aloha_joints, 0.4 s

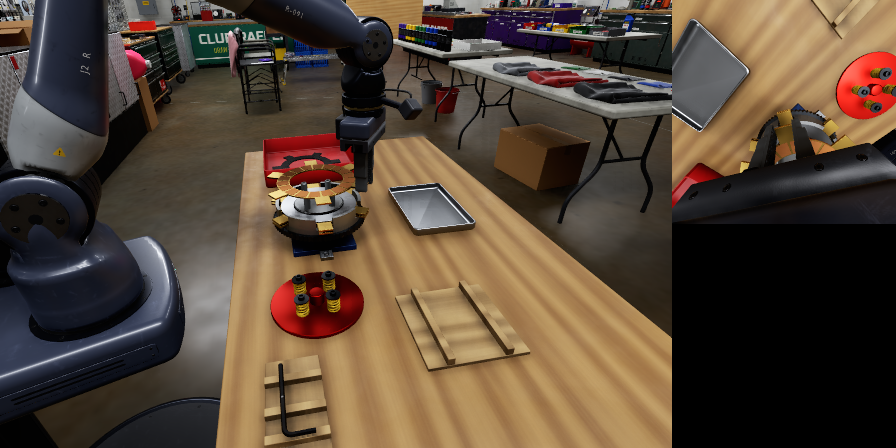R joints 4 32 84 0 64 44, 520 -30 950, 1 0 -100, -74 -67 -1, 24. Torso joints 467. Base. Camera 199 -563 1228, 38 77 -51, 89 -46 -4
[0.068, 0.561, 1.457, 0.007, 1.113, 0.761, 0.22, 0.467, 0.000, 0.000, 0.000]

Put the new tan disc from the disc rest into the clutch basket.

[0.067, 0.608, 1.489, 0.006, 1.036, 0.770, 0.00, 0.467, 0.000, 0.000, 0.000]
